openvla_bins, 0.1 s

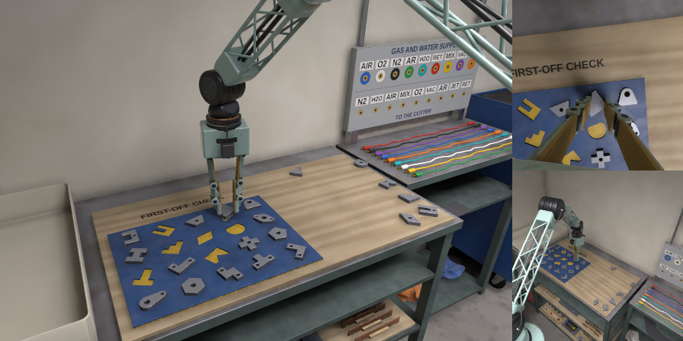R -82 95 1086, 0 89 45, 98 -10 19, 34. Base. Camera 1485, 0 -89 -45

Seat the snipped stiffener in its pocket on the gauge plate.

128 129 129 128 128 128 38 128 128 128
